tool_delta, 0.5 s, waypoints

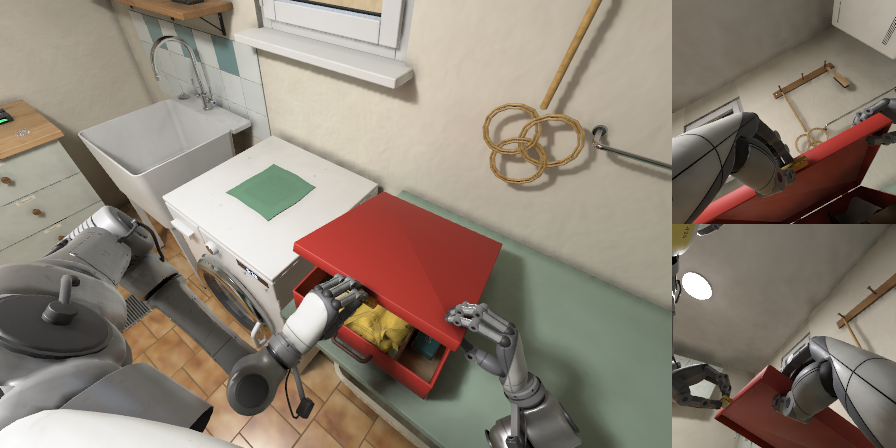R 213 537 264, -80 6 60, 14 -95 28, 10, tips 17 38 133, 25 64 135, 7 65 135, -11 65 132. L 42 527 310, 70 40 60, -25 92 -32, 4, tips 17 -41 133, 24 -61 134, 7 -62 134, -11 -62 131. Base. Head 26 46. Camera 762, 0 72 70, 100 0 0

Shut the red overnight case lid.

R500499501503500500490t508521493i499488496m500494498r499497499 L500500500500500500504t500502499i500498500m500498500r500497500 B500500500
